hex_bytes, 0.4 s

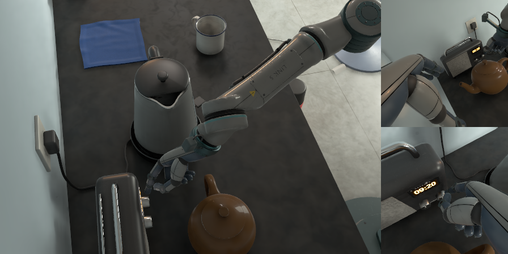R -37 842 412, -6 73 -68, -75 41 52, 0, tips 33 78 94, 29 110 115, 5 29 74, -8 26 69, -19 28 64. L 219 695 211, -28 92 26, 96 27 8, 93, tips 15 10 122, 21 -103 119, 4 -105 123, -13 -106 119, -28 -102 98. Camera 935, 0 82 58, 100 0 0

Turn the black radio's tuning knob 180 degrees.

7E17E28A4800800800FFF800800800800800800800800800800800800800800800800800800800800800000800800800800800800800800800800800800800800800
